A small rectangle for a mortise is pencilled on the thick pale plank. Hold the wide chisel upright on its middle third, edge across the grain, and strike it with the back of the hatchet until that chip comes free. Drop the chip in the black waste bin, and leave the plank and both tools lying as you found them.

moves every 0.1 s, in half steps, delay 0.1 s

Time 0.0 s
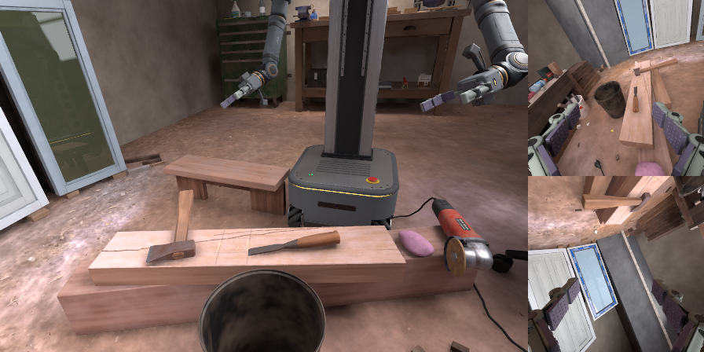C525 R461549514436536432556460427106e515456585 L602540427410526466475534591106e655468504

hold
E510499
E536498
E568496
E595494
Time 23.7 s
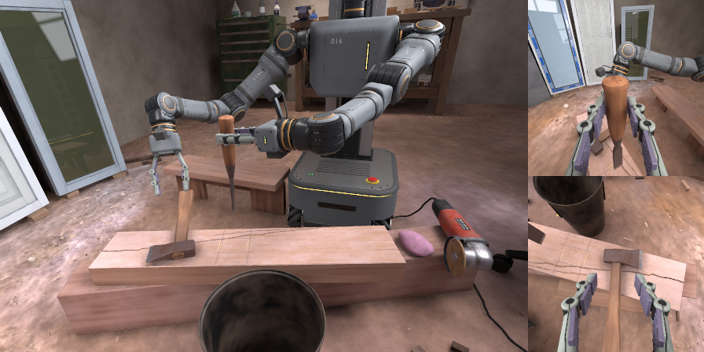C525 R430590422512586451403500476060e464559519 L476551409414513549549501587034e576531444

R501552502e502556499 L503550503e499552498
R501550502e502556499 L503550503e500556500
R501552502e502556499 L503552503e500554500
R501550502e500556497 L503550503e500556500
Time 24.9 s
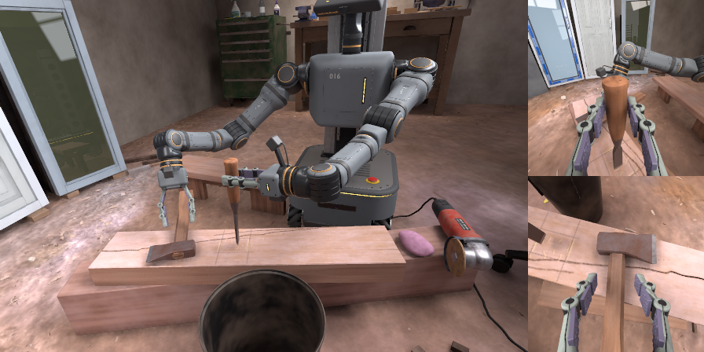C525 R430613423512586451403500476061e463582519 L476575409414513549549501587034e576556445

hold
hold
hold
R502506496500502500492 L500500503
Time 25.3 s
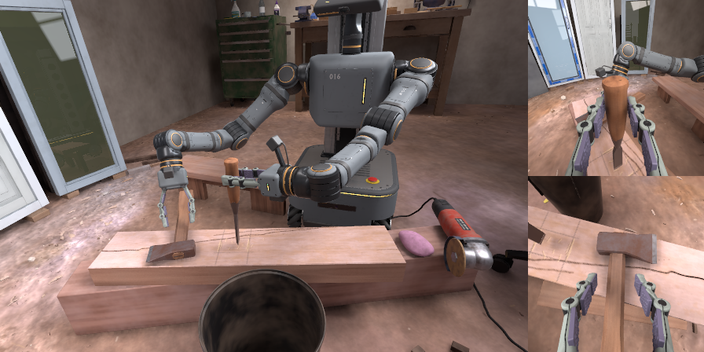C525 R430613423512587451403500476061e464582519 L476575409414513549549501587034e576557445

R502516490 L498504504500498503500
R505526483 L497508505501496502500
R505532481 L497510505501496502500
R506534479498502501500 L498510504501496502500
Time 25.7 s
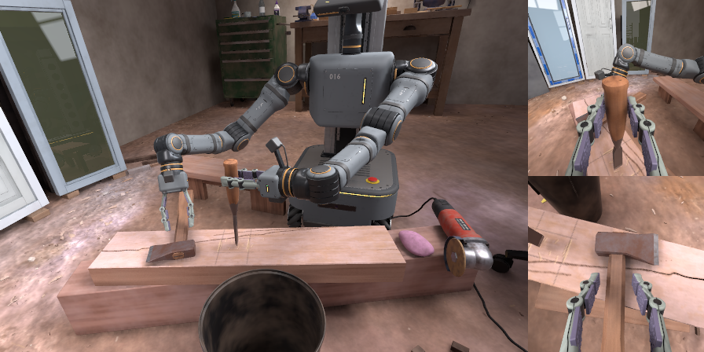C525 R431617420512587451403501477052e465583516 L475576410413513548548501588034e575558446

R504534479 L500506503
R505532481 L501506502
R505526483501502502460 L501504502
R506516488500502500460 L503504503
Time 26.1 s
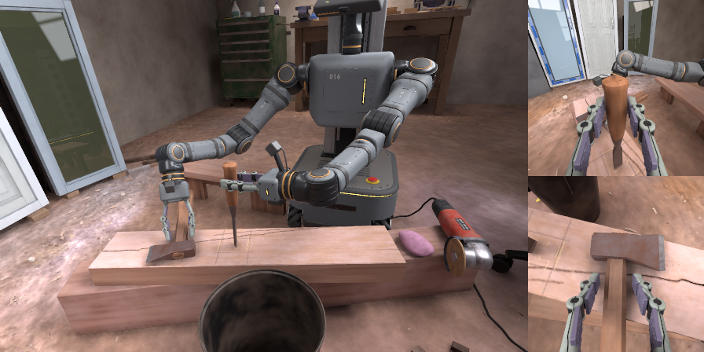C525 R431622417511586451402500478053e467584514 L475578410412512547547501588034e575559446

R503508495500502500460 L503504503
R502502499500502500460
R503504500500500500460
hold
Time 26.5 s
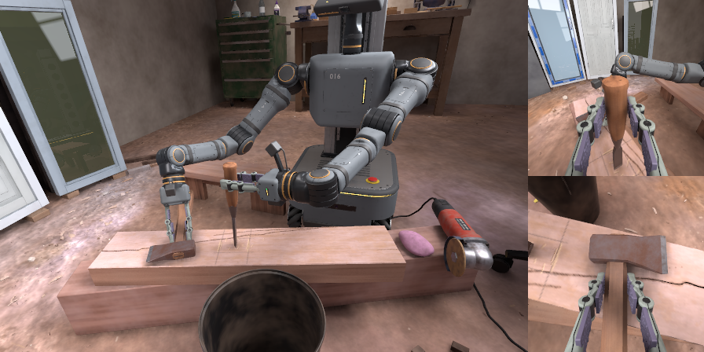C525 R432623416511586451402500479032e469585512 L475578410412512547547502588034e575558446

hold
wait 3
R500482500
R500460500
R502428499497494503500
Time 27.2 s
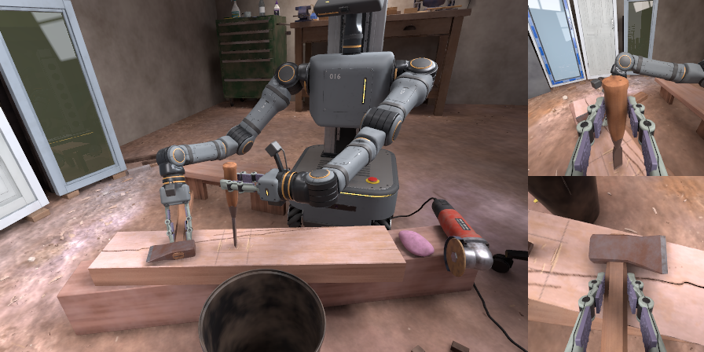C525 R432623416511586451402500479031e469585512 L475578410412512547547501588034e575558446

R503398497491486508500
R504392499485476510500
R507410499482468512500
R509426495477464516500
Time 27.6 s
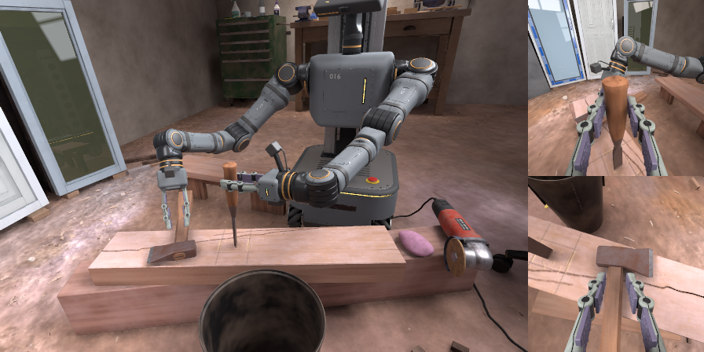C525 R432607416512584447405494469029e465581514 L475578410412512547547502588034e575558446

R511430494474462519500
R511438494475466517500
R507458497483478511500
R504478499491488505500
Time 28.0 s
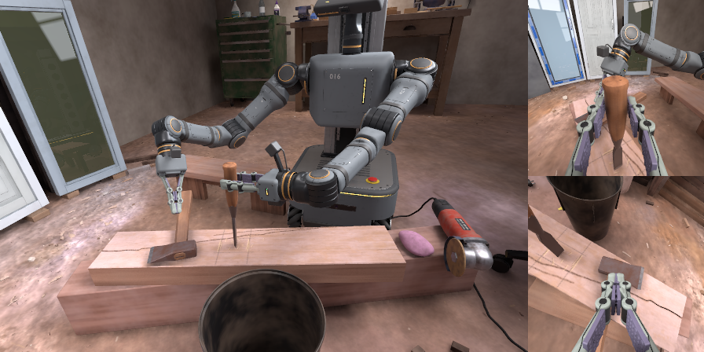C525 R434597415515578439414480453000e462579517 L475578410412512547547502588034e575558446

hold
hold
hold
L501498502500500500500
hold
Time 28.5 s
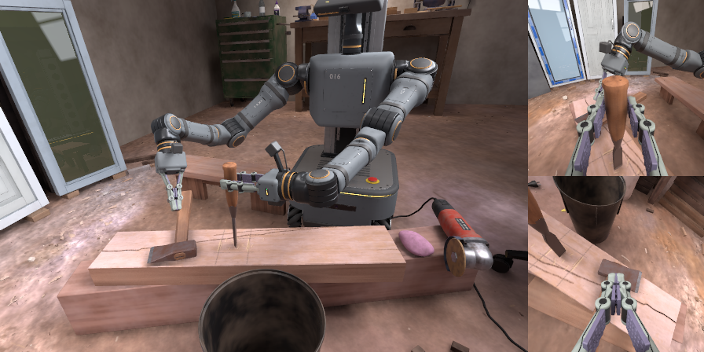C525 R434596415516577438415479452000e461579518 L475578410412512547547502588034e575557445

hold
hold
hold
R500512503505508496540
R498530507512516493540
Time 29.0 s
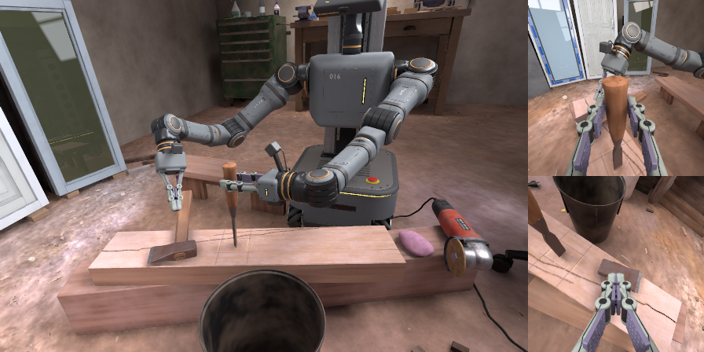C525 R434596415516577438415479452000e461579518 L475578410412512547547501588034e575557445

R498548510517526489540
R494558512520530487540
R494564512522534485540
R494566512524532486500
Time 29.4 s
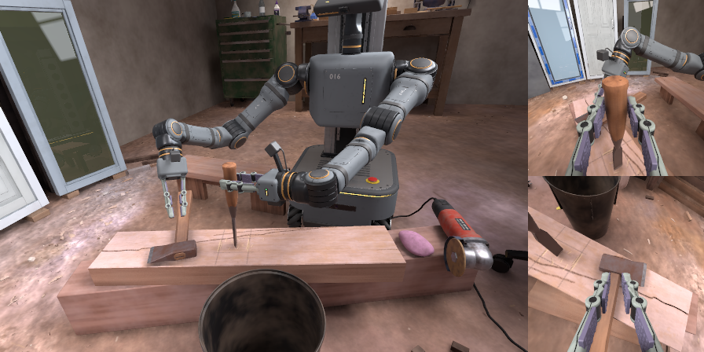C525 R433604416513581443408489463032e464581516 L475578410412512547547501588034e575557445

R496560508520526489500
R498552504514520492500
R499542498509514495500
R502538496
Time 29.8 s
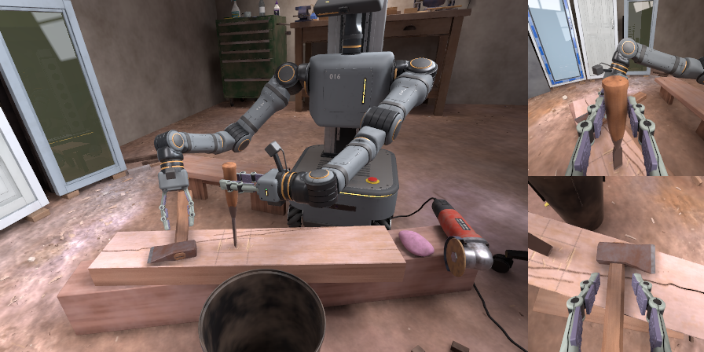C525 R432614417511586450403499476052e466583514 L475578410412512547547501588034e575557445

R502534493
R502534493
R502530493
R501526494
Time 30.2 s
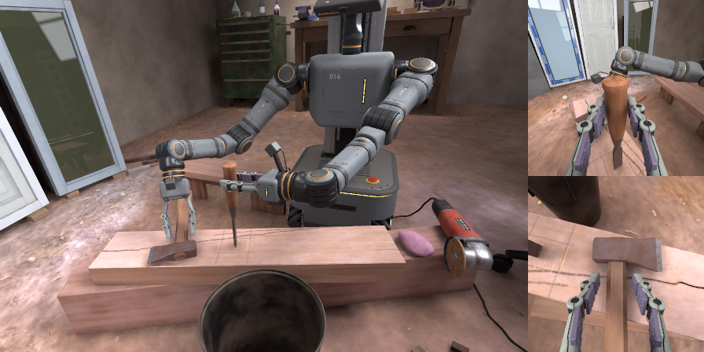C525 R432619416511587451402500478052e468584513 L475578410412512547547501588034e575557445

R502516496
R502508499500500500500
hold
R501498502500500500460
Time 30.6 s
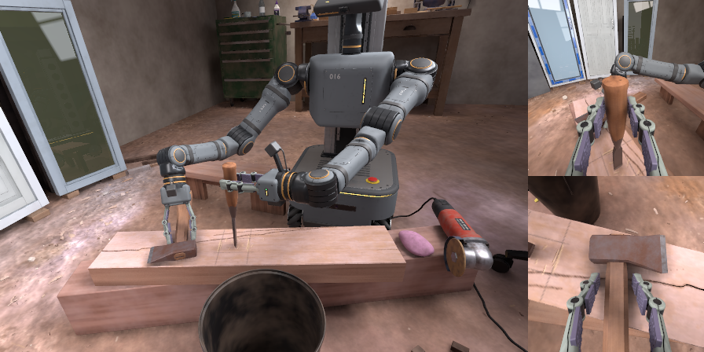C525 R433623416511587451402500478052e469585512 L475578410412512547547501588034e575557445

R500498500500500500460
R500498500500500500460
hold
R503496500500500500460
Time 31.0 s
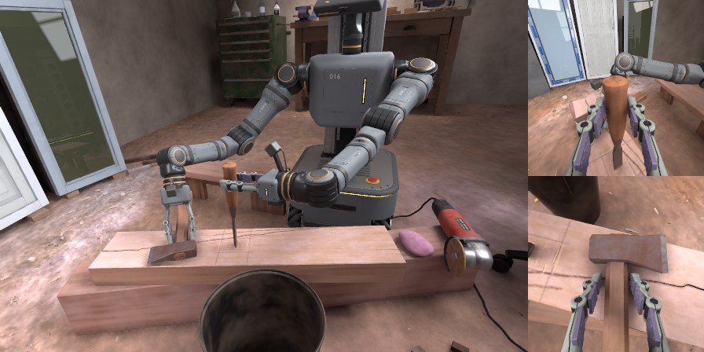C525 R433623416511587451402500478035e469585512 L475578410412512547547501588034e575557445

R501498502500500500465
hold
hold
hold
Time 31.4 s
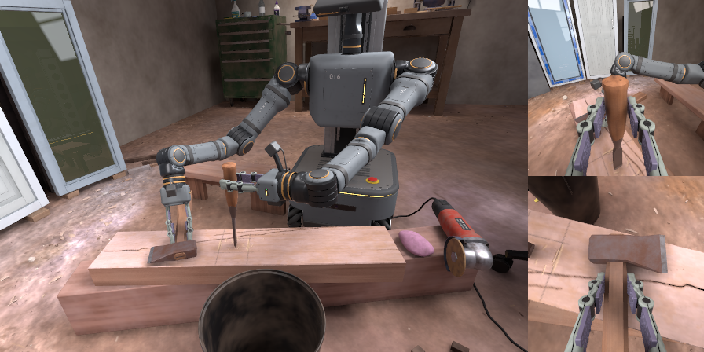C525 R432623416511587451402500478031e469585512 L475578410412512547547501588034e575557445

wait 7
R503490500
R503482500
R503472500
R500464500
R499460498
R498462501
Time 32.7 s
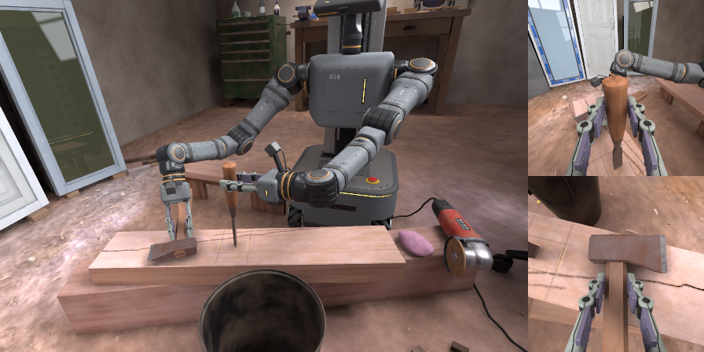C525 R433620416511587452402500478031e468584511 L475578409412512547547501588034e575557445

R501470502
hold
hold
R498490501
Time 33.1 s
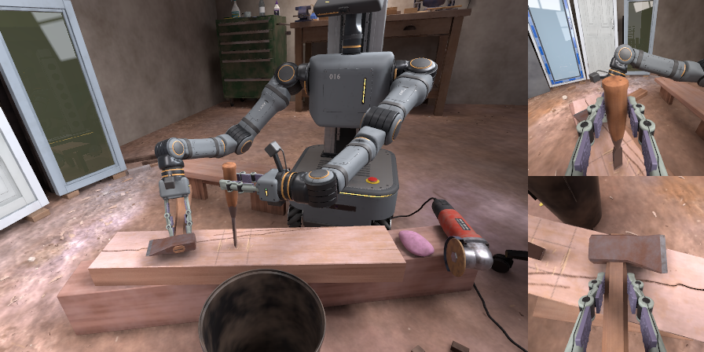C525 R433617416511587452402500478031e468584511 L475578409412512547547501588034e575557445

hold
hold
R501478502
R501464502497500503500
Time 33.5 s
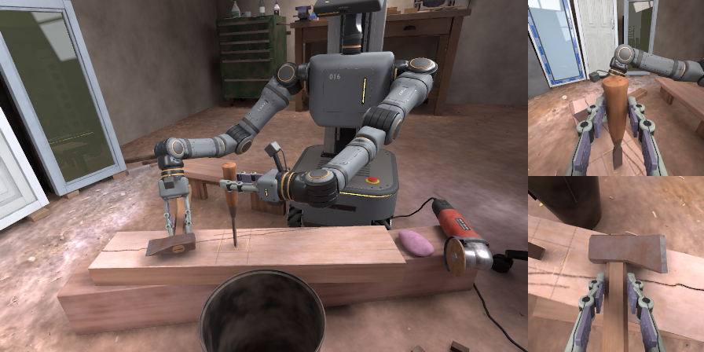C525 R433617416511587452402500478031e468583511 L475578409412512547547501588034e575557445

R503446500494492505500
R502436499489484509500
R505428496483474511500
R506424495477468513500
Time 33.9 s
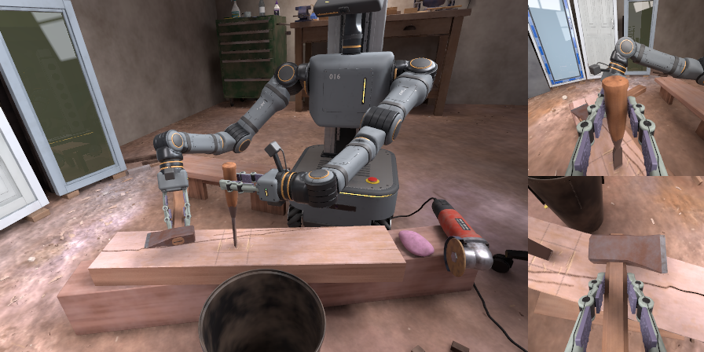C525 R433609415512585448404496471031e466582513 L475578409412512547547501588034e575557445

R506422495474464516500
R507422497473464517500
R507422497471466518500
R509422495469468519500
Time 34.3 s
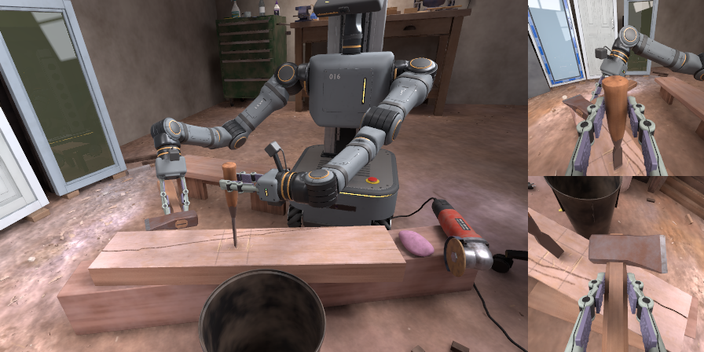C525 R434597414517577439413482454031e462579516 L475578409412512547547501588034e575557445

R511422494468470521500
R511424494466470522500
R513424494465472520500
R513424494465472520500
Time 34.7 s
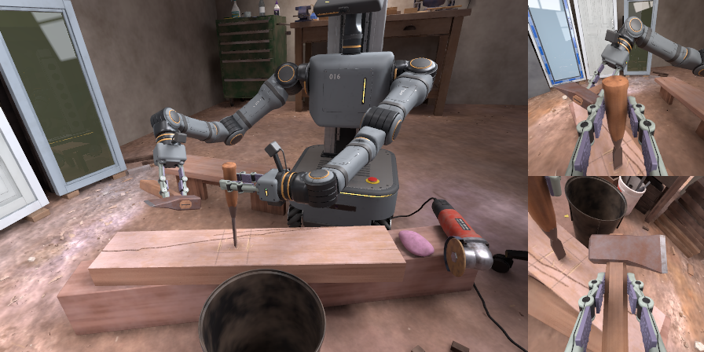C525 R436586413520567429426463444031e459577521 L475578409412512547547501588034e575557445

R516424495462474520500
R516426495462476520500
R519428495462476520500
R520428496464476522500
